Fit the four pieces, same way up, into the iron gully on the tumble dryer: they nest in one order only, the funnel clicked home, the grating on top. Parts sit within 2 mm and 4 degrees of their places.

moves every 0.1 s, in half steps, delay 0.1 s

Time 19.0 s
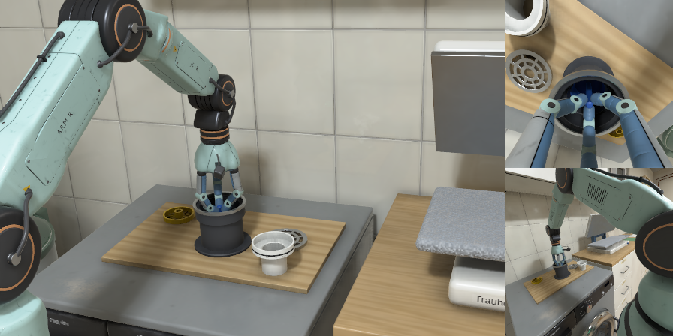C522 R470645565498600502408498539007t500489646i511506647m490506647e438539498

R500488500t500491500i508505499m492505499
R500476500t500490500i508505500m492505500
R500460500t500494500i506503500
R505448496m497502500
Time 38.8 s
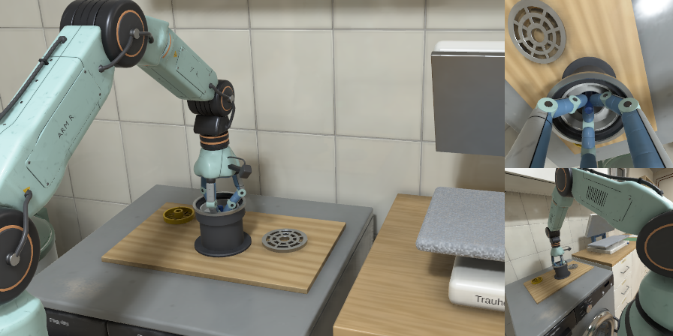C522 R470648566500600501403500477006t500489644i510505643m490504643e438541499

R501502502
hold
hold
Ri490495495
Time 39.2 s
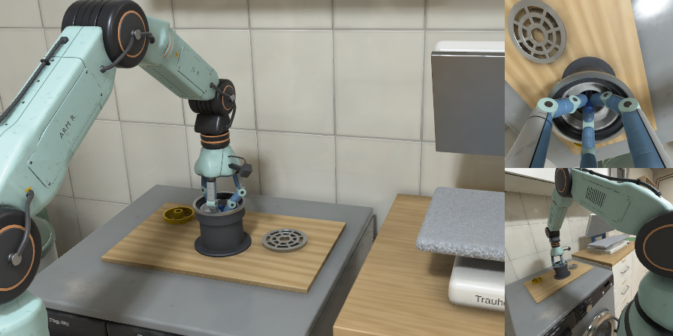C522 R470648566499600500403499477007t500488644i511505644m490504644e438542499

hold
hold
R499504498t500504498i493497497m506497497
Rt500501499i498499499m502499499
R499502498t500498500i501501500m499501500
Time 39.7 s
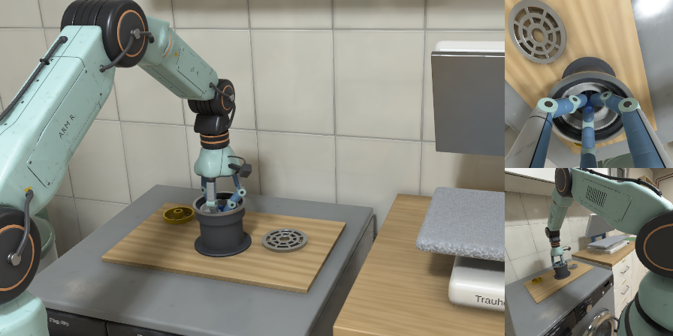C522 R470648566499600500403499477007t500488644i511505644m490504644e438541499

Rt500497500i503502500m497502500
R500500500t500496500i504503500m496503500
R500498500
R500488500t500495501i505503501m495503501
R498474501i506503502
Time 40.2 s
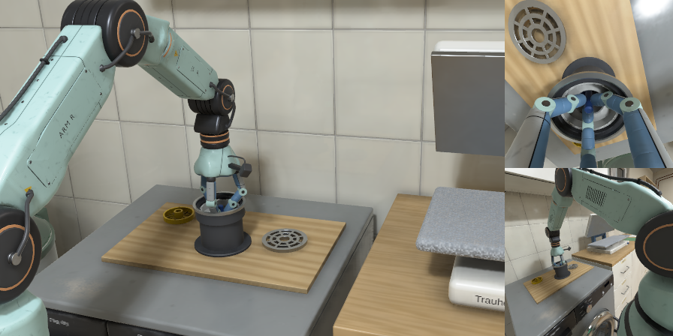C522 R470648566499600500403499477009t500486644i511505643m489504643e438541499

R495456504i505503502m496503502
R491442511t500498501m497503502
R475440532t500497501i502502501
R455448555t500497501i501502501m498502501
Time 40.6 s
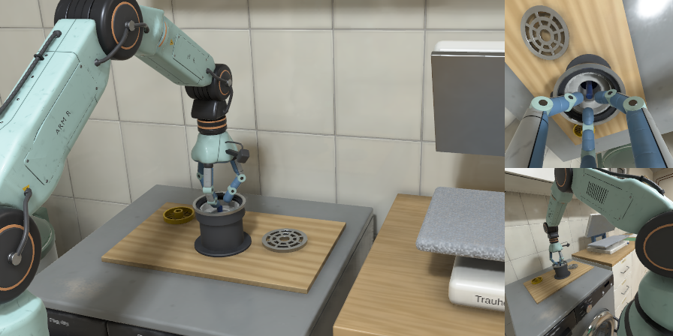C522 R469639567500600500403500477021t500482645i517509645m484508645e436538497

R440470573i501501501m498502501
R434492581i501501501
R435520578t500499501
R441542575502500499500
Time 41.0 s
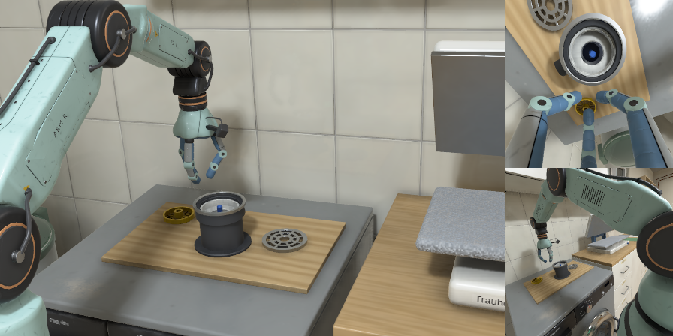C522 R457631581500600499403500477026t500479646i518510646m482510646e431543504

R451564561
R459576549
R468576538
R476566529
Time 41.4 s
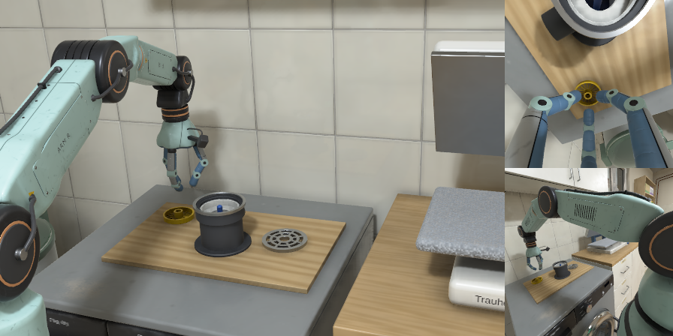C522 R446644596500600499403500477027t500478647i519511646m482511647e426561514

R485550520
R490536514
R494516508
R497506503
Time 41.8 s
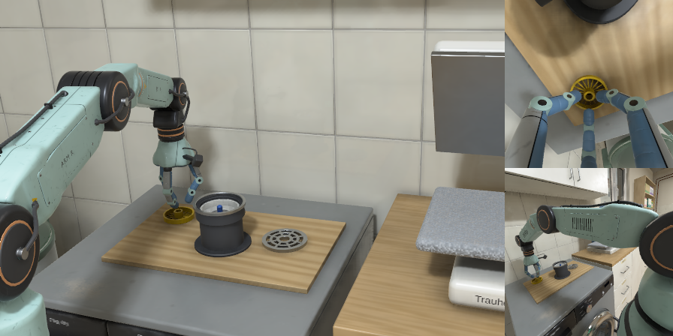C522 R443655601500600500403500477027t500478647i519511646m482511647e425573518

hold
hold
R500508500t500499500i501501500m499501500
R500518500
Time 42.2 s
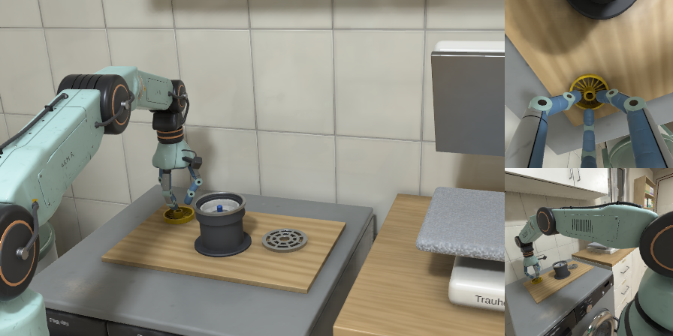C522 R442656601500600500403500477027t500478647i519511646m482511647e424574518

R498526501499500498500
R498526501
R499520498m499500500
R499512498
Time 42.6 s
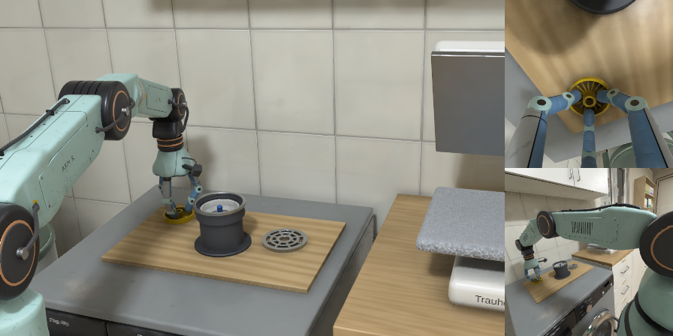C522 R442661601501600500403501477029t500477647i519511646m481511647e424577519

R500504500
hold
hold
Rt500512500i491494500m510494500
hold
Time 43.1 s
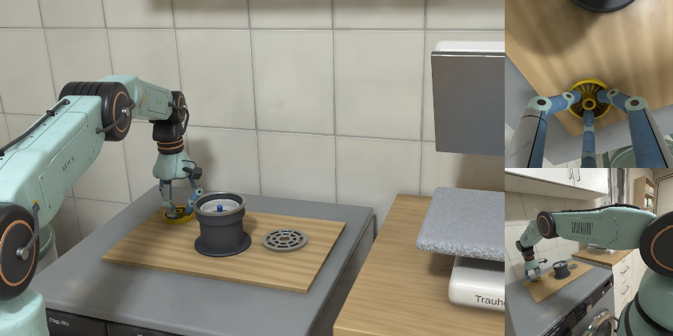C522 R442662601501600500403501477029t500477647i519511646m480511647e424577519

Rt500506500i495497500m506497500
Rt500504497i494497497m506497496
R500502500t500508494i489494493m512493492
Rt500512493i485492491m516491490
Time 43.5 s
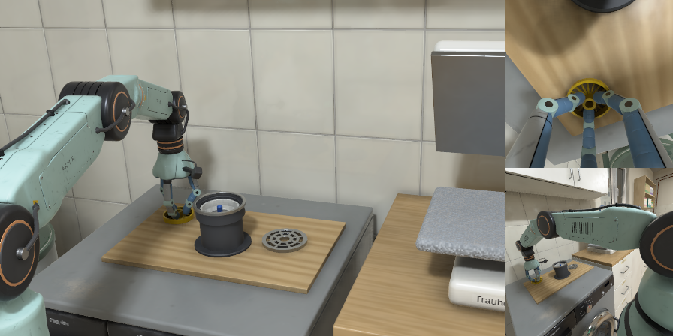C522 R442662601501600500403501477016t500485647i514508647m485508647e424577519

R502494499
R503482497t500510495
R506466492
R512450485
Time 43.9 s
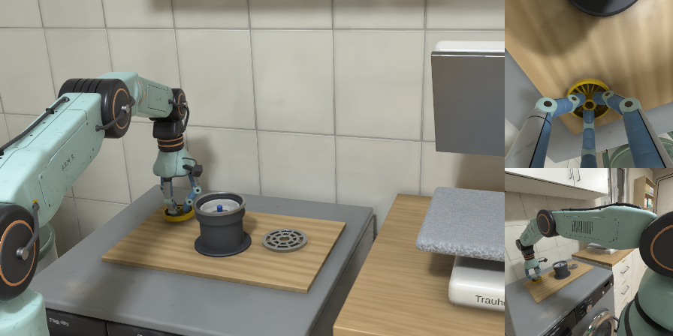C522 R442659600501600500403501477015t500486646i513507646m486508646e424576519

R518434479
R524422471
R530420463
R538426456
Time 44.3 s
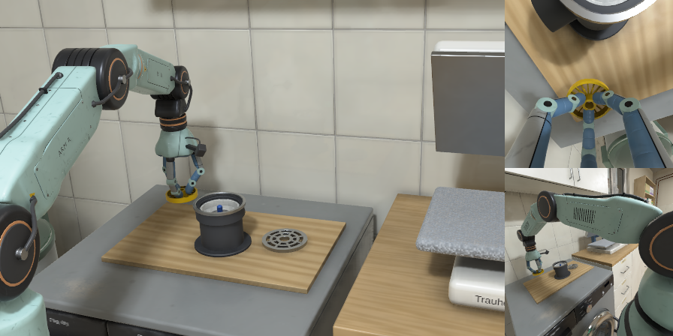C522 R447645595501600500403501477015t500486646i513507646m486508646e426562515

R544440448
R551456439
R556474433
R559490430
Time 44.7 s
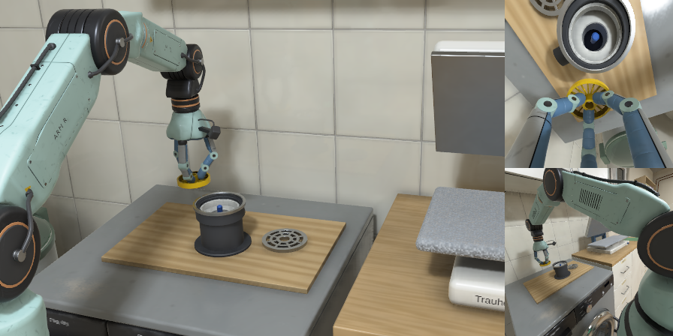C522 R457633582501600500403501477015t500486646i513507646m486508646e429545505

R554498436
R545502445
R535506459
R524510471
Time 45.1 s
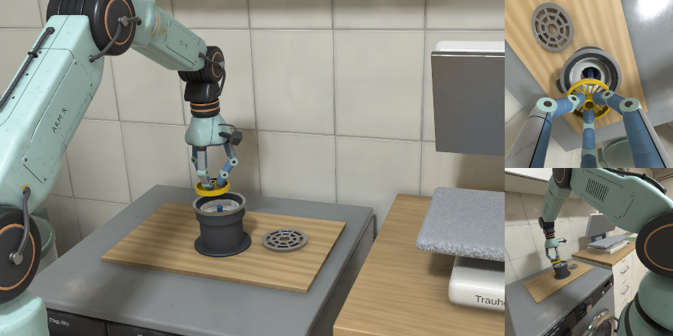C522 R467633569501600500403501477015t500486646i513507646m486508646e434536497

R513508483
R504504494
R502502499
hold
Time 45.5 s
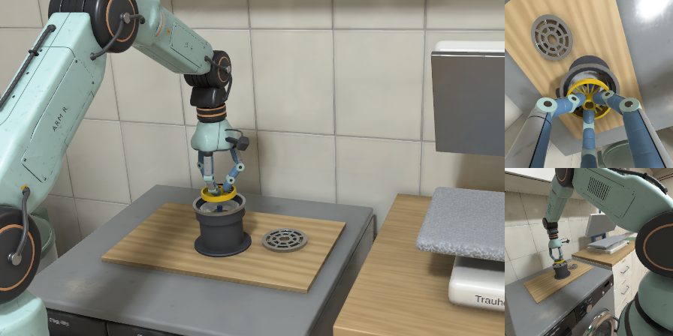C522 R470634566501600500403501477015t500486646i513507646m486508646e436535495

R500500500
R498504501501500502500
R497512499501500504500i486494492m515490491
R499522498501500504500
R502532499501500504500
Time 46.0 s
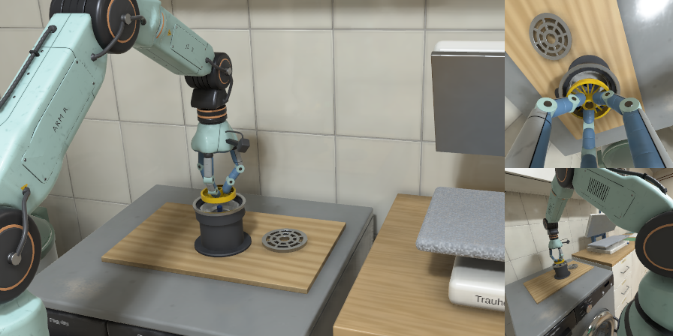C522 R470635566499600500403500477015t500486646i513507646m486508646e436535495

R502538499499500504500
R500534500
R500524500
R499514498
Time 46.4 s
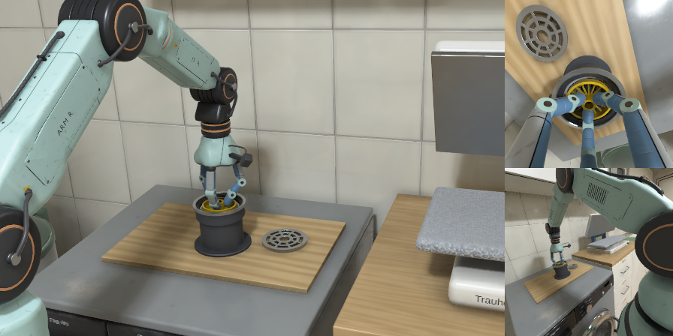C522 R470643566497600500403497477014t500486646i513508645m485507646e438539497

R499508498
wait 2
Rt500505498i494497497m508496496
R500500500t500499500i499500500m501500500
Rt500498500i502501500m498501500
R500498500t500496500i503502500m497502500
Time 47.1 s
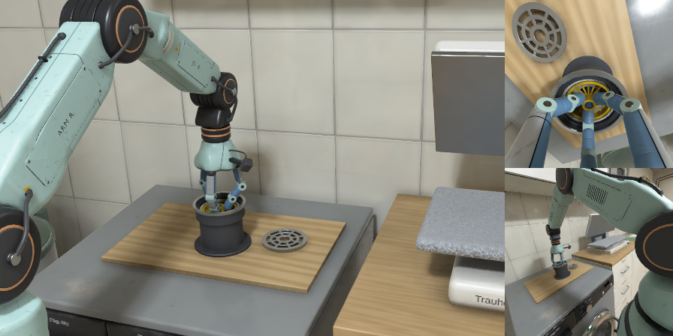C522 R470644565497600500403497477017t500485646i513508646m484508647e438539498

Rt500496500i503502500m497502500
R500496500
R500494500t500498500i502501500
R500490500t500498501i502501501m499501500
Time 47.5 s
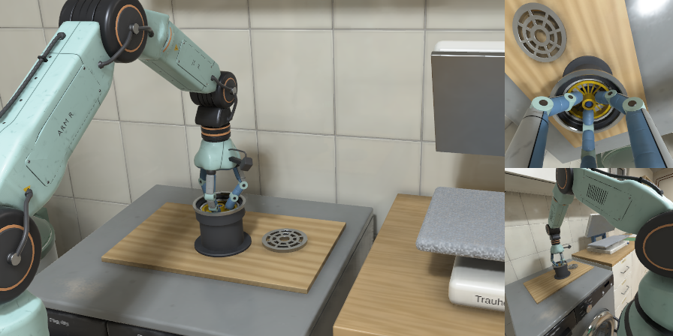C522 R470644565497600500403497477024t500480646i516510646m481509647e438539498

R500484500m500501500
R500478500
R500470500t500499500i501500500m500501500
R503466501500504500500
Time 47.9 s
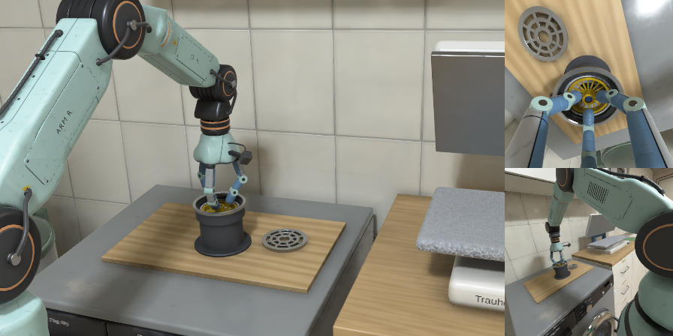C522 R470640565497600500403497477027t500479647i518511647m481510647e438538497

R513470500500532500500
R523478499497564499500
R531486498497584499500
R535494499497594499500
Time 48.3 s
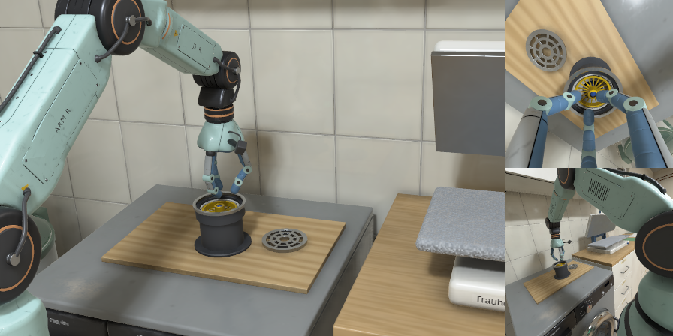C522 R473634565498600501400498509028t500478647i519511646m481511647e438536495

R539498497497598499500
R539500497497598499500
R537500498497598499500
R537500498497598499500
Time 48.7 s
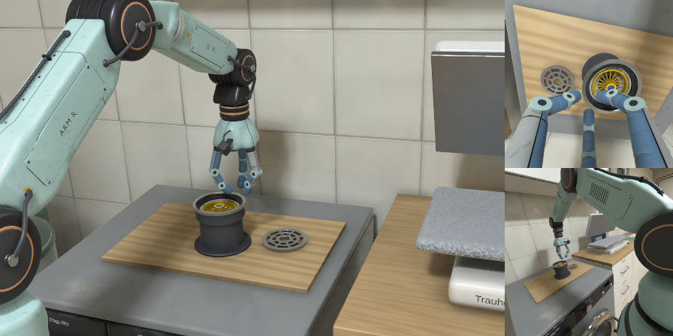C522 R481633564498600500433499574028t500478647i519511646m481511647e441538495

R537500498497596499500
R539502497497598499500
R539504497499598498500
R537508498499598498500
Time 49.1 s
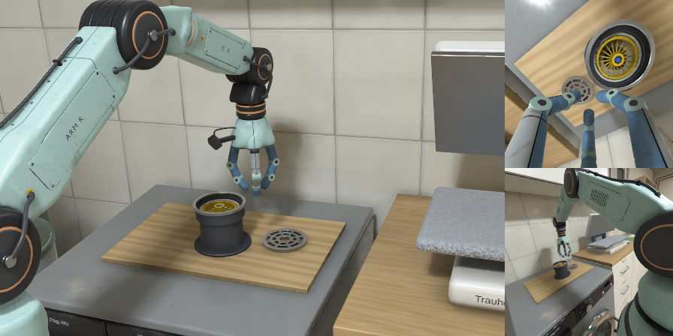C522 R490633564499600500500500600028t500478647i519511646m481511647e446542495

R535512497499600498500
R533518497499598498500
R529524499499596498500
R525526498499596498500
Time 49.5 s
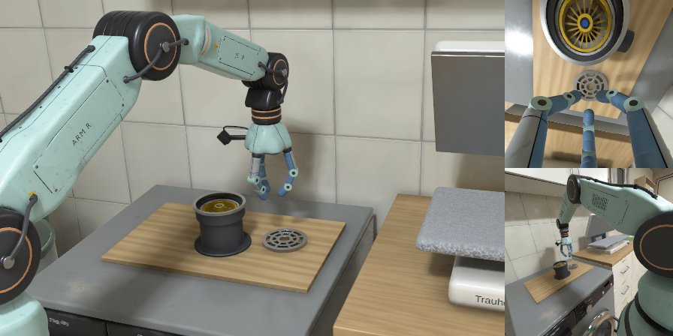C522 R497637563499600500568500573028t500478647i519511646m481511647e450546496

R521532499499598498500
R515536499499600498500
R508538499499598496500
R504536501499596496500
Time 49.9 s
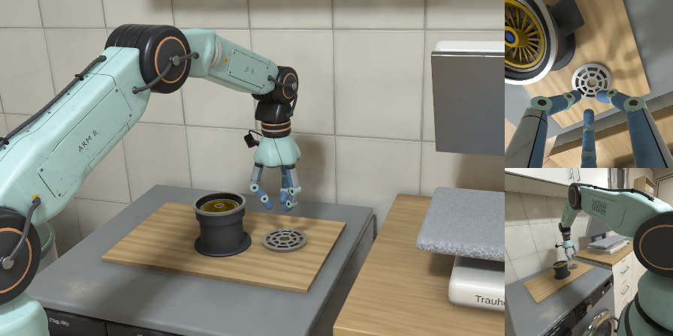C522 R501644563500600499600500508028t500478647i519511646m481511647e453551497

R502538499501598497500
R502536499501594497500
R500532500501574497500
R498526501501548497500
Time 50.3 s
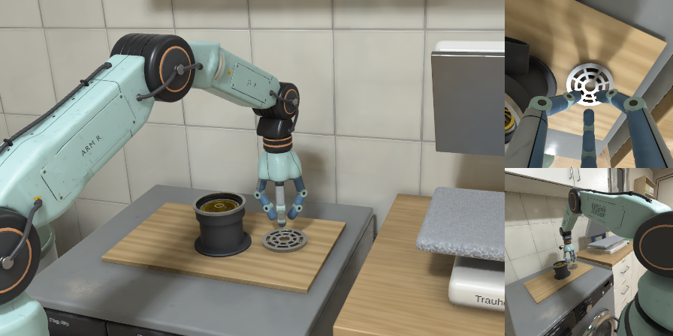C522 R502652563501600499581499441028t500478647i519511646m481511647e454555499

R498520501499526498500
R500514500500508500500
hold
hold
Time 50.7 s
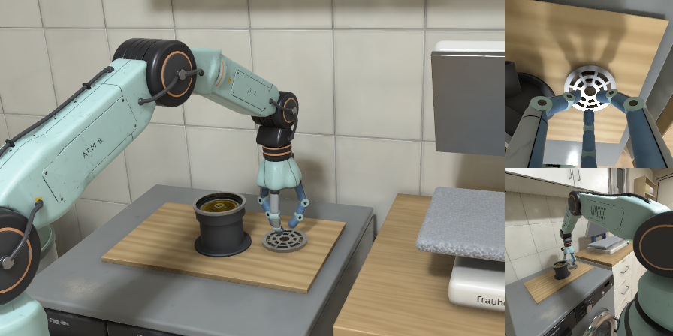C522 R502656563501600499570498429028t500478647i519511646m481511647e454558500

hold
R501506502500502500500t500488500i510506500m490506500
R503512503498504501500t500477500i521512500m480512500
R503516503t500467500i530517500m471517500
R503516503t500471500i527516500m473516500
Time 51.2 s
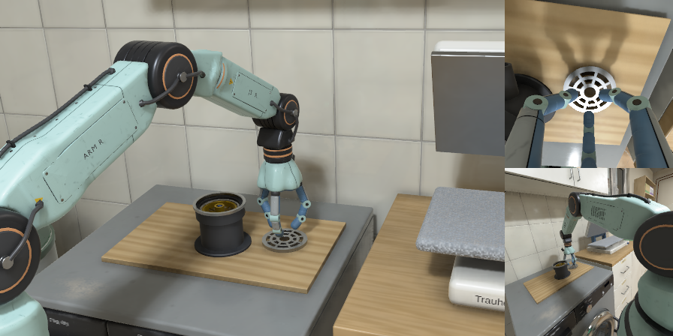C522 R502657563501600499569498428046t500468647i526515647m474515647e455559500

R501516502
R500516500m491505499
R500516500
R500514500
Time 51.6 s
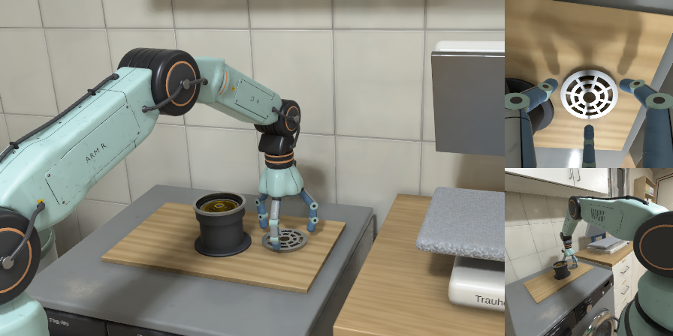C522 R503660563501600498569498428104t500440647i552530647m448530647e455562501

R500512500
R502510499
R506506494
R512502485502498499500
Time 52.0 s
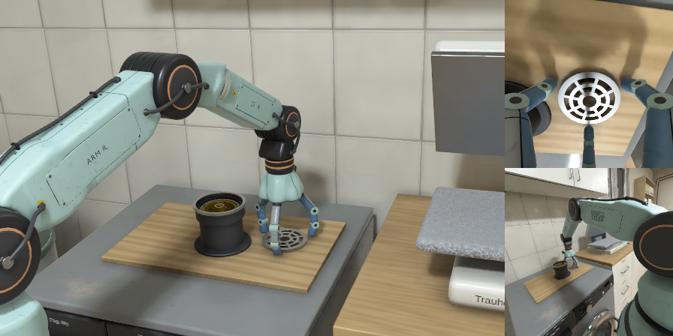C522 R503663563501600498569498428106t500439647i553531647m447531647e456563501

R521502474500486500500
R528500465500474500500
R540500461500464500500t500503500
R546500461500460500500
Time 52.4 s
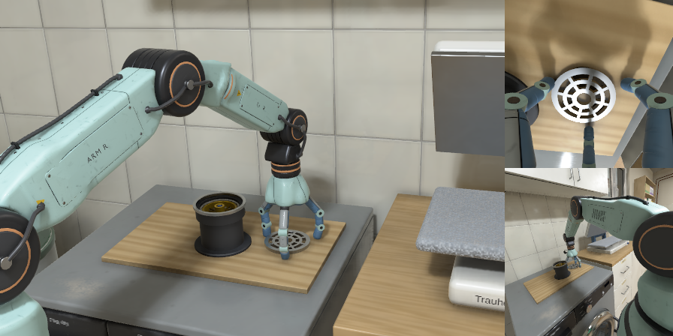C522 R507663558501600499576498435108t500436647i553530647m447531647e458561499

R548500467500462500500t500504500
R544500475500468500500t500504500
R537500484498480501500t500504500
R528500489t500505500
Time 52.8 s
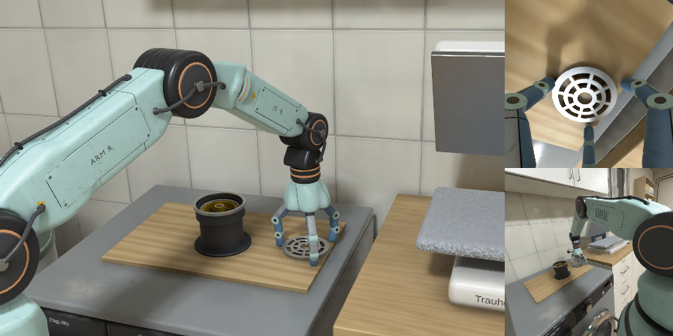C522 R516663551501600500591499459108t500437646i553531647m447531647e463561495

R515506495501500504500
R506508498504500505500
R502506499503500503500t500504500
hold
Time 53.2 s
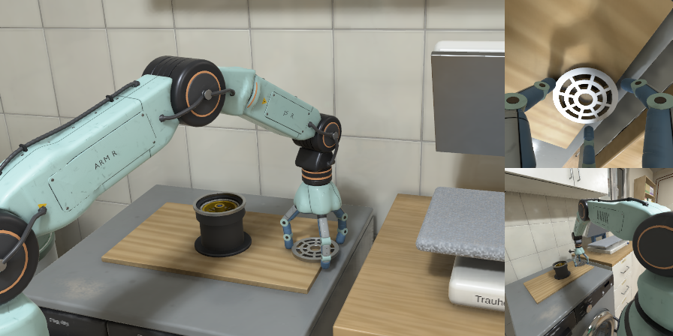C522 R520664550499600501593501462107t500438646i553531647m447531647e466564494

hold
Rt500505501
Rt500503501i495497500m505497500
Rt500501501i490494500m510494500
Ri490494500m510494500
Rt500503500i499499500m501500500
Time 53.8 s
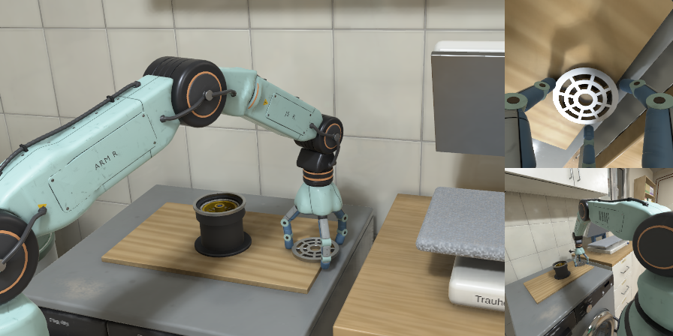C522 R520664550498600501593502462101t500438646i549528647m451528647e466564493

Rt500510500i495497500m505497500
Rt500518500i485492499m514492499
Rt500523500i478487497m521488497
R502502499t500521499m517489497
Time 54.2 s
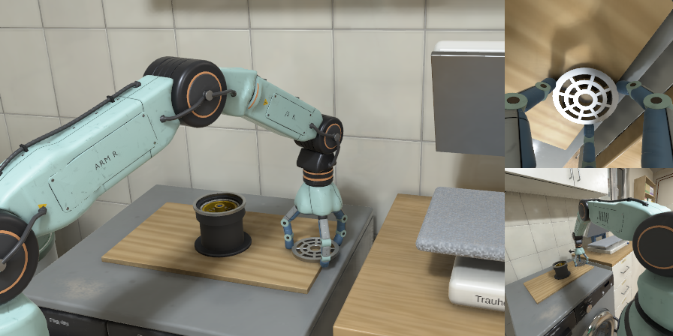C522 R520664550498600501593502462093t500439646i545527647m457525647e466564494

R500500500t500526497i476483494m520487495
R498492501
R494480502t500525498i476482494m521487495
R487460506i478481495
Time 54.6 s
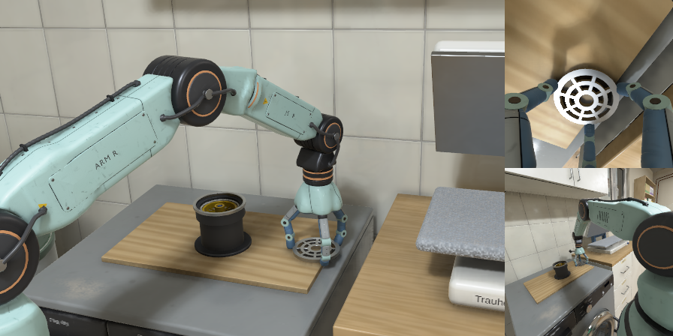C522 R520663549498600501592502462090t500441646i543528647m458525647e466564493

R477444508
R465424509
R454412513
R442414517
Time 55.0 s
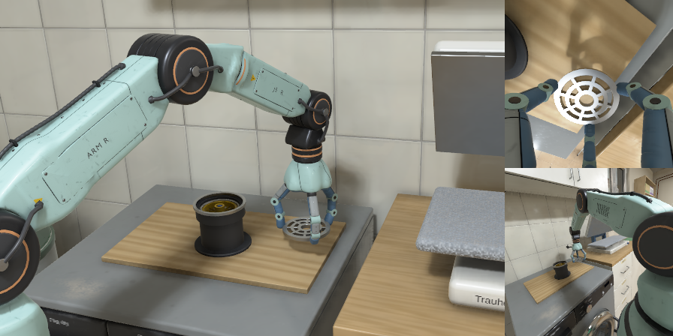C522 R514650552499600501592502462090t500441646i544528647m459526647e461555493

R430424519
R417440523499500503500i478480494
R406460527
R402480528
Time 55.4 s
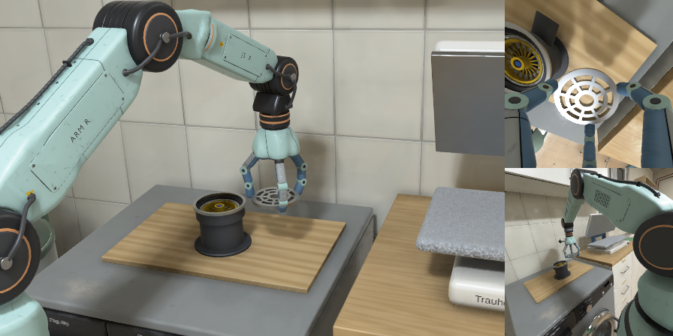C522 R498635557498600501592502462090t500441646i544528647m459526647e451542492

R402492528
R411498523
R427498520
R450498515
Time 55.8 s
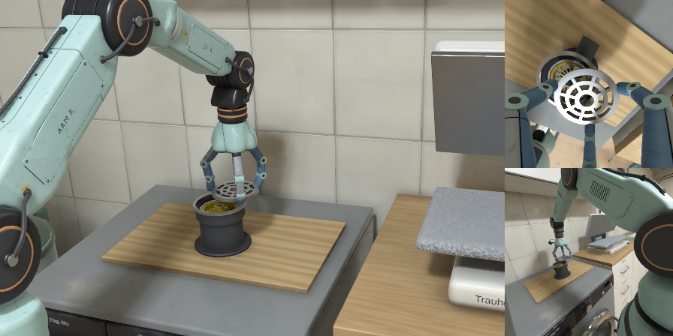C522 R478634563498600501592502462090t500441646i544528647m459526647e441536493

R463498510500500500500i478479494
R482498504
hold
R500500500
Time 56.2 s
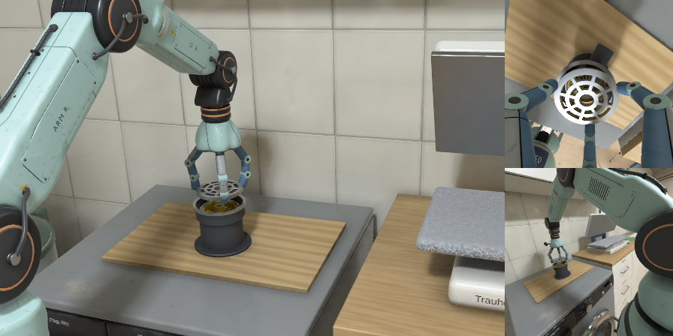C522 R471634565499600501592502462090t500441646i545527647m459526647e437535494

R500500500
hold
R497504499501500502500
R497510497
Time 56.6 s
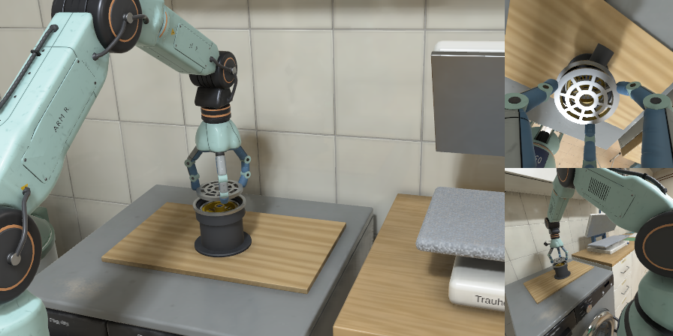C522 R471634565498600501592502462090t500441646i545527647m459526647e437535494

R497518497
R497520497
R497514499
R500506500
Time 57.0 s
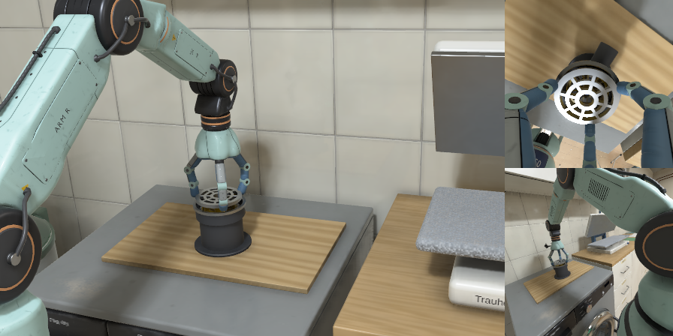C522 R470638564497600501592503462090t500441646i545527647m459526647e437536495

R500502500m519486496
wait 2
Rt500512500i488490499m510493499
Rt500499500i500500501m501500500
R499498498t500498500i502501500m498501500
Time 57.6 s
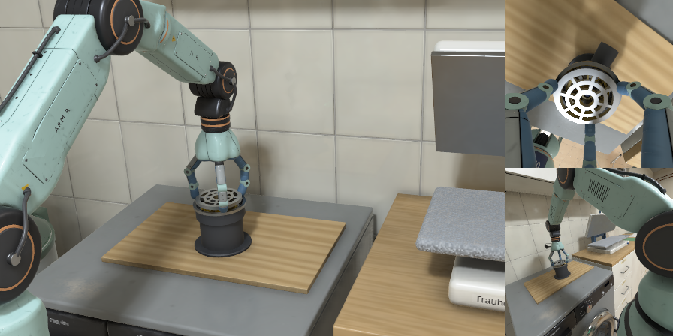C522 R470639564498600501592502462091t500441646i545527647m459526647e437536495

R500496500t500496500i504502500m496502500
R503492501t500493500i508504500m487507500
R500484500t500497500i508504500m488506500
R499468498m491504500
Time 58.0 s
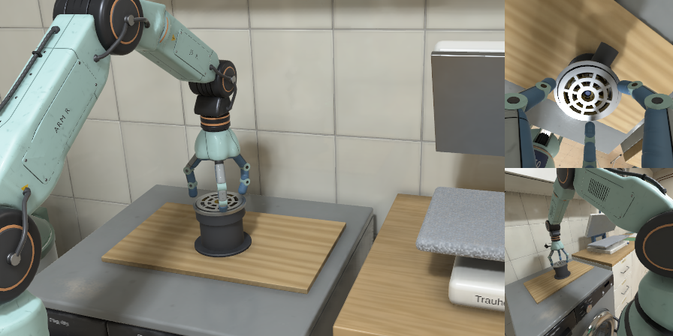C522 R470638564498600501592503462100t500436646i549529647m455528647e437536495

R498454494t500503500
R492438482
R485428469m499499500
R483438461
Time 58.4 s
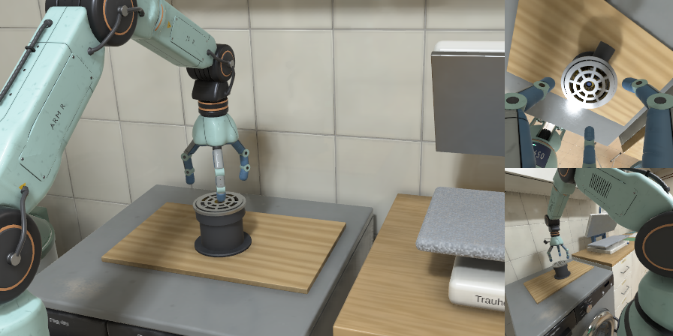C522 R469628562498600501592503462110t500437646i554532647m446532647e435530491

R483452461i500499500
R485468469
R488478477
R494490487
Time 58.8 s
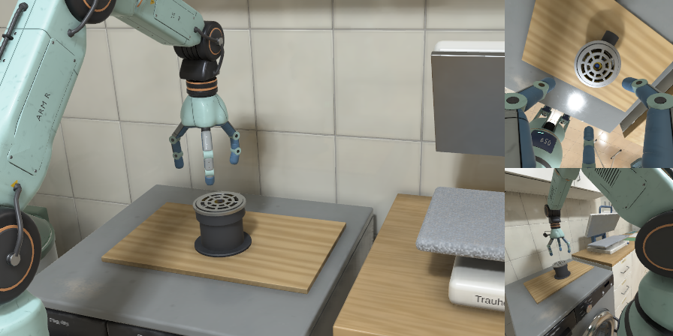C522 R466617555498600502592503462110t500437646i554532647m446531647e431521483

hold
hold
hold
hold
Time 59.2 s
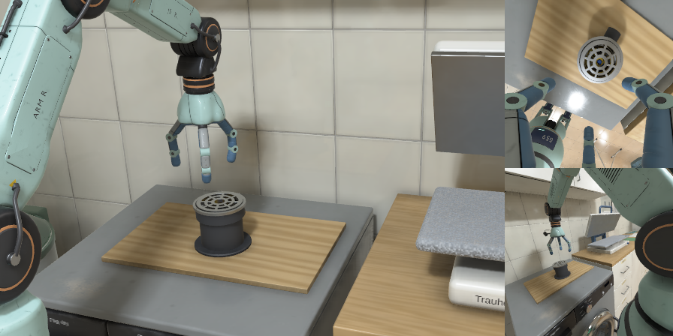C522 R465616553498600501592503462110t500437646i554531647m446531647e430520481

hold
hold
hold
hold
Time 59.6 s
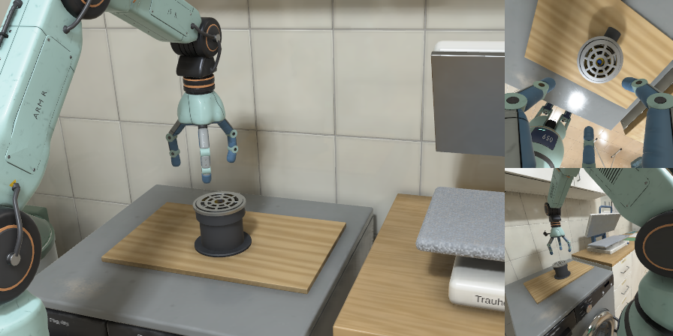C522 R465616553498600501592503462110t500437646i554531647m446531647e430520481

hold
hold
hold
